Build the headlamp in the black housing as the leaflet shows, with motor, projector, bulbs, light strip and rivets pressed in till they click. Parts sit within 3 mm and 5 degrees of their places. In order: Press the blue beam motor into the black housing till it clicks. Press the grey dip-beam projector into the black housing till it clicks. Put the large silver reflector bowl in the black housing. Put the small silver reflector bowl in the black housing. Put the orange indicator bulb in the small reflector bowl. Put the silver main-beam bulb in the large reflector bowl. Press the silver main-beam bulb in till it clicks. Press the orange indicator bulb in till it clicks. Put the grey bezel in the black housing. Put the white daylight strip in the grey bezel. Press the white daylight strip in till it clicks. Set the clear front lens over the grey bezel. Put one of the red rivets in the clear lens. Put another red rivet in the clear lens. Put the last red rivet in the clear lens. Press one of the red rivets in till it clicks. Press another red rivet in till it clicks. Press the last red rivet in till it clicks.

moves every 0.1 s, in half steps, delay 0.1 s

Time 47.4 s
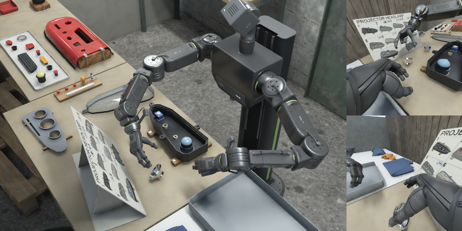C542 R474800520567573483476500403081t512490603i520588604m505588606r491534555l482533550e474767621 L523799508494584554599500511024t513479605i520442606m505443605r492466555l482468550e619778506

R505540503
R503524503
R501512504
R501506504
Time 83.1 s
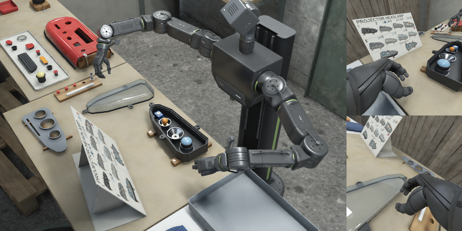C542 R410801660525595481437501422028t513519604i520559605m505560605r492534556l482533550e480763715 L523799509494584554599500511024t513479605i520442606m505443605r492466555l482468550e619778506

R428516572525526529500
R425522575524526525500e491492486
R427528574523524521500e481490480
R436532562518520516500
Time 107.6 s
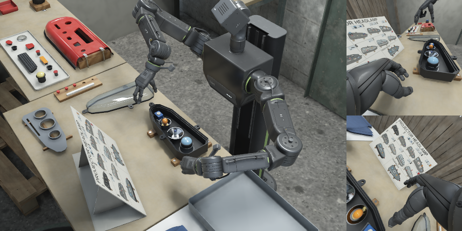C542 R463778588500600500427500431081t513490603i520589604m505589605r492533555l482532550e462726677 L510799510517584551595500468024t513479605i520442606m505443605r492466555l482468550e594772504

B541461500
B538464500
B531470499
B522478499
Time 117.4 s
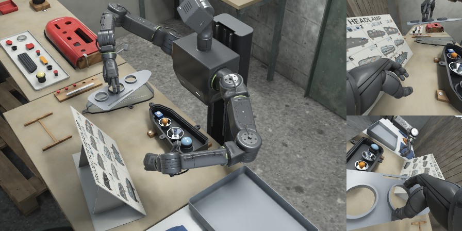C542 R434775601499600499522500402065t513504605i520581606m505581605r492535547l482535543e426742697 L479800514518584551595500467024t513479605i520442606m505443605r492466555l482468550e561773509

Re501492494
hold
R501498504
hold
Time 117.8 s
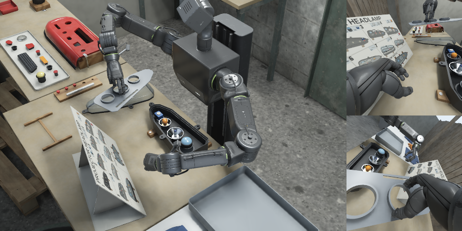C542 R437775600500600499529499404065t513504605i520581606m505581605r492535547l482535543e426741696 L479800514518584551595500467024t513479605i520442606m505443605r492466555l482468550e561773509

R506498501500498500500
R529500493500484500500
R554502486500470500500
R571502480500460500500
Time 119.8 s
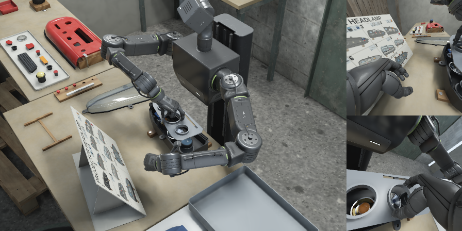C542 R493795571500600500599500485065t513504605i520581606m505581605r492535547l482535543e429748633 L479800514518584551595500467024t513479605i520442606m505443605r492466555l482468550e561773509

R507530496498492500500
R504516501
R500510502
R500504502
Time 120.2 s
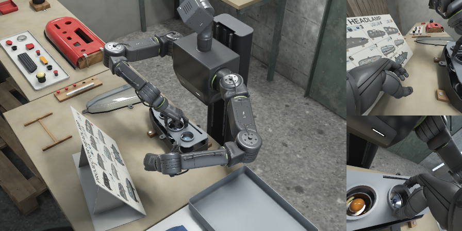C542 R496802569500600500600500493065t512504605i520581606m506581605r491536547l482535543e431753629 L479800514518584551595500467024t513479605i520442606m505443605r492466555l482468550e561773509

hold
hold
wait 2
R498502502499500504500
R495506503498500509500
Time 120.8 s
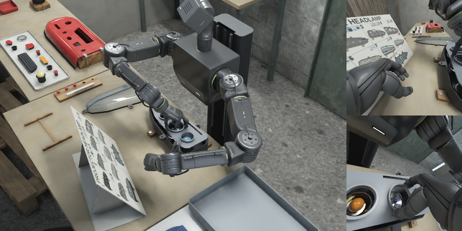C542 R496803569500600499600500493065t512504605i520581606m506581605r491536547l482535543e431754628 L479800514518584551595500467024t513479605i520442606m505443605r492466555l482468550e561773509

R495510503498502509500
R497514503498502509500
R498516502
R498514502e502500498
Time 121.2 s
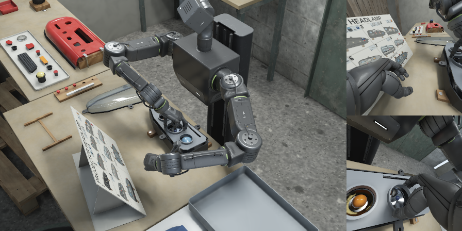C542 R495805569494600498600506492065t512504605i520581606m506581605r491536547l482535543e431753628 L479800514518584551595500467024t513479605i520442606m505443605r492466555l482468550e561773509

R500512502e502500498
R500512502
R500512502
hold
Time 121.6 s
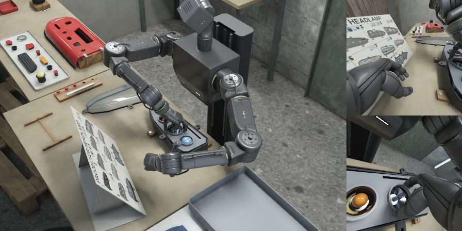C542 R495808568494600498600506492065t512504605i520581606m506582605r491536547l482535543e431753628 L479800514518584551595500467024t513479605i520442606m505443605r492466555l482468550e561773509

R503500505
R508498506t504532495
R508498506
R505500505
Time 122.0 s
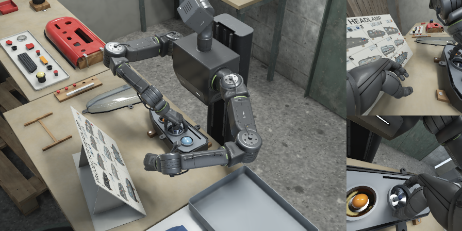C542 R495808569494600498599506492065t512504605i520581606m506582605r491536547l482535543e431753628 L479800514518584551595500467024t513479605i520442606m505443605r492466555l482468550e561773509

R503502503502500498500
R501504504505500495500
R501506504506500492500
R500506502506500492500
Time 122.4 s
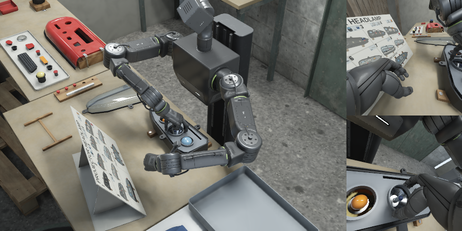C542 R495809569496600500600504492065t512503605i520581606m506581605r491536547l482535543e431754628 L479800514518584551595500467024t513479605i520442606m505443605r492466555l482468550e561772509

R498506502506500492500
R498506502505500493500
R498504502
R498502502
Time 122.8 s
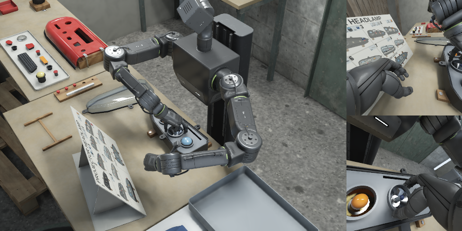C542 R495810569500600503600500492065t512503605i520581606m506581605r491536547l482535543e431757627 L479800514518584551595500467024t513479605i520442606m505443605r492466555l482468550e561772509

R498500502
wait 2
Rt502517499i499492501m500491500
Rt499500500i500499500m500500501
Rt500499500i500501500m500501500
Rt500499500i500502500m500502500
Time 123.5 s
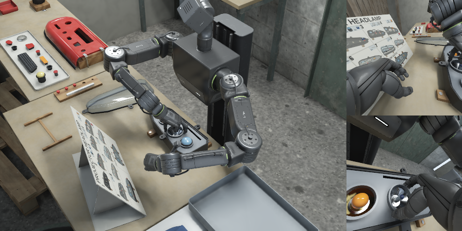C542 R495810569501600503600499492068t513501604i520582605m505582605r491536547l482535543e431758627 L479800514518584551595500467024t513479605i520442606m505443605r492466555l482468550e561773509

Rt500499500i500502500m500502500
Rt500498500i500503500m500503500
Rt500491499i500505499m500507500r500500502l500498502
Rt500493500m500508500r500499503l500499502
Ri500501500m500507500r500498506l500499504
R500500502
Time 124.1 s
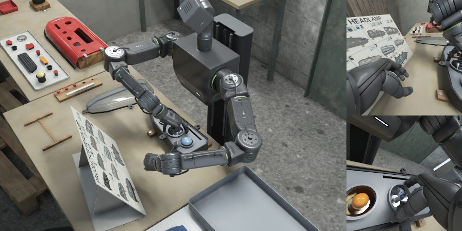C542 R495810569501600503600500492081t513496605i520588605m506590605r491535549l481534544e431758627 L479800514518584551595500467024t513479605i520442606m505443605r492466555l482468550e561773509

Ri500497501m500499500r500500503l501498503
R502500502m500493500r500500503l501499504
R502486502t499506501i500496501l501499502
R502464502502504500500t500515502i500493502m500490501r500500499l500501500
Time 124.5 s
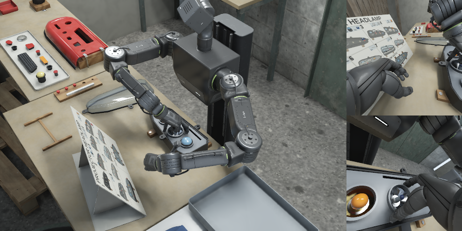C542 R495810569501600503600500492079t513495605i520586605m506589605r491534554l482533549e431758627 L479800514518584551595500467024t513479605i520442606m505443605r492466555l482468550e561773509

R498436502506512499500t500522502i499490502m500490501l501500498e502462508
R495414503512524497500t500493499i500502500m500501500r500500501l500500501e501448514
R491404504516532496500m500504499r500500502e502442518
R486404503520538496500e502446520
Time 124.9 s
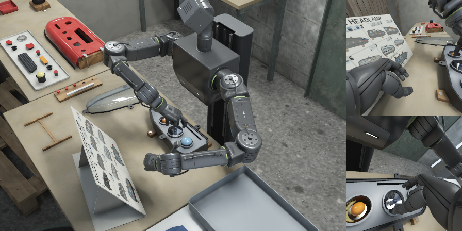C542 R495799569502600508598499483063t513506607i520580607m505582606r491534554l482533549e431752629 L479800514518584551595500467024t513479605i520442606m505443605r492466555l482468550e561773509

R480412504521538493500r500500501e501454522
R476418503523538491500
R470426505523538491500 L499484506496502501500t500501500i500499500m500499500
R466430506522538489500 L497460513491506504500e495468497
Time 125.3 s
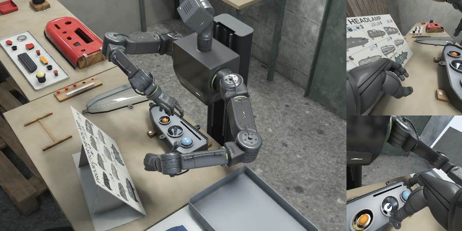C542 R491783569509598520592499460079t513494604i520585606m506585605r491534555l482533550e431743633 L479800514518584551595500467024t513479605i520442606m505443605r492466555l482468550e561773509

R465436508520538489500 L489440531483512506500e493450495
R461438509520538487500e494484520 L478428556476518510500e485436499
R458442512517538486500e492480537 L467434581470522513500e478440501
R453446511515538486500 L462450593469524515500e474454502
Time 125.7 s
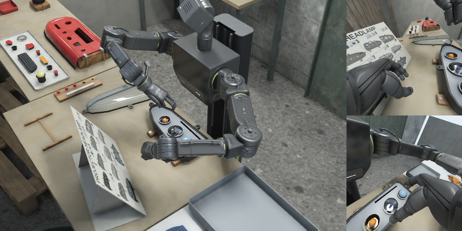C542 R485771570522593529579500439079t513494604i520585606m506585605r491534555l482533550e430738638 L476790520518590540591500460026t513480605i520442606m505442605r492466555l482468550e560765508

R449448512513540487500 L461468597467524518500
R447450512511540487500 L461480599468522520500
R443454513511542487500 L463490597470522521500
R440458516509542488500e482506549 L463500597470520521500
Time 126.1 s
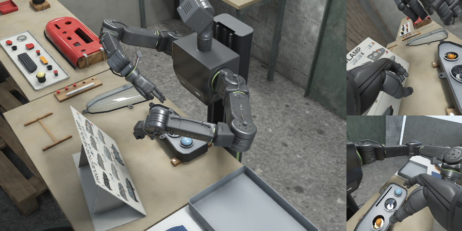C542 R476762572537588529562500421079t513494604i520585606m506585605r491534555l482533550e428735647 L469784536512598518585499447026t513480605i520442606m505442605r492466555l482468550e555758509

R438460516506544490500e483508551 L467512588474518520500
R434462517504544491500e486502555 L474524567479514517500
R432464517503544493500e492492557 L485524542488510511500
R432466517503544495500 L495516522
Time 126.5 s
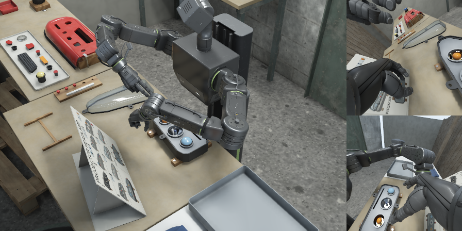C542 R465755574550584520538500407079t513494604i520585606m506585605r491534555l482533550e425735657 L462787550502600501579500438026t513480605i520442606m505442605r492466555l482468550e548756509

R430470518502544498500 L500506508498502502500
R426474519500544500500
R422478520500544502500
R420482520498544502500
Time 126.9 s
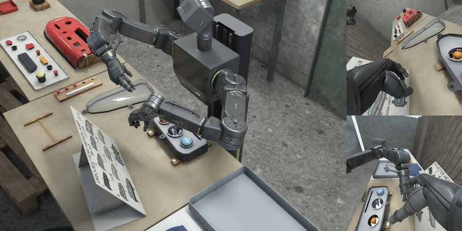C542 R452749576555583506511500401079t513494604i520585606m506585605r491534555l482533550e424733667 L462788551500600500578500437026t513480605i520442606m505442605r492466555l482468550e547756509

R417490521501544504500e507490548
R415498521501544504500e508492545
R415516521501544504500e506498544
R420536520500544502500
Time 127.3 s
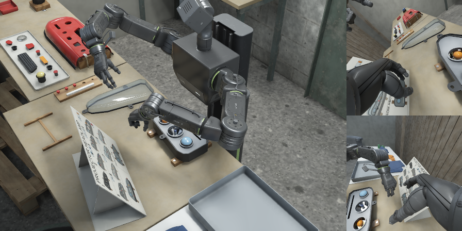C542 R436748579554584491483501401079t513494604i520585606m506585605r491534555l482533550e425732676 L462789551500600500578500437026t513480605i520442606m505442605r492466555l482468550e547757509

R436550517500538500500
R461556511500530498500
R483544506500520498500
R497524503
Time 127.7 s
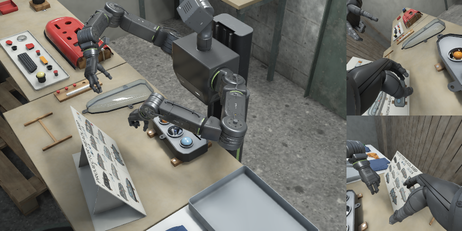C542 R425757581551584480462501408079t513494604i520585606m506586605r491534555l482533550e425734684 L462788551500600500578500437026t513480605i520442606m505442605r492466555l482468550e547757509

hold
hold
R502500502
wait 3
L502498500
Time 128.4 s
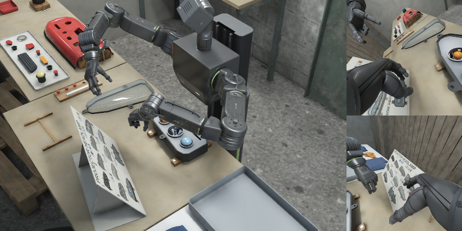C542 R425759581550584478459501409079t513494604i520585606m506586605r491534555l482533550e425735685 L462788551500600500578500437026t513480605i520442606m505442605r492466555l482468550e547757509

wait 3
B499498499
B497490495
B494479490
R498498509498500500500 L498498509 B491468485
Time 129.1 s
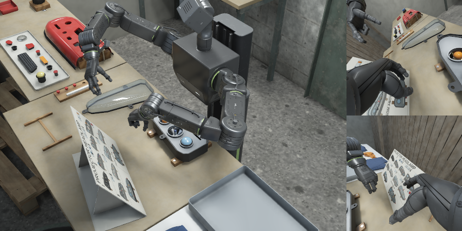C542 R424759582550584478458501409079t513494604i520585606m506586605r491534555l482533550e425735688 L461789552500600501577500436026t513480605i520442606m505442605r492466555l482468550e546757511

B488459481
B486451478
B484445475
B483441472
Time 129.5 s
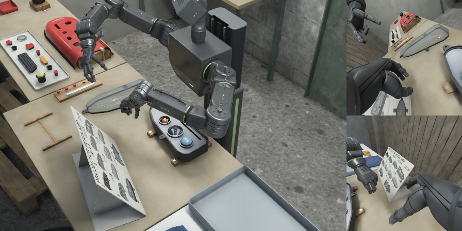C542 R415759606549584475454500411079t513494604i520585606m506586605r491534555l482533550e422735711 L450788575500600500574500432026t513480605i520442606m505442605r492466555l482468550e532757528

B482438471
B481438470
B481439471
B483442473
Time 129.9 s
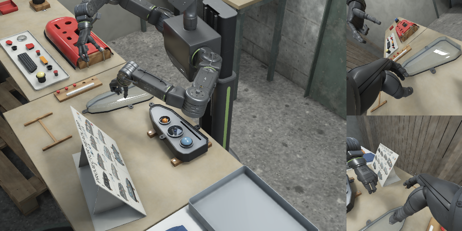C542 R404759644546584471446500416079t513494604i520585606m506586605r491534555l482533550e420735747 L436789609500600500567500426026t513480605i520442606m505442605r492466555l482468550e514757555

B485448476
B487455479
B489463483
B492473487
